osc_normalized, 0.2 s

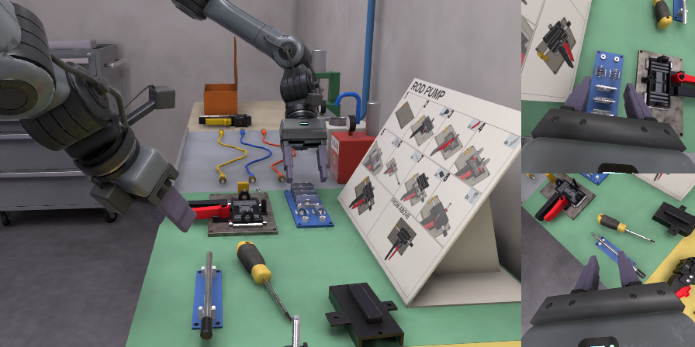R 265 -253 144, 42 49 -77, 76 -65 0, 36. L 508 113 71, 0 -64 -77, -100 1 0, 60. Base. Camera 328 -848 388, 8 95 -31, 100 -9 0

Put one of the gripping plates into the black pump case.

[0.000, 0.000, 0.000, 0.000, 0.000, 0.000, 0.24, 0.001, -0.012, -0.015, 0.000, 0.000, 0.000, -0.29, 0.000, 0.000, 0.000]
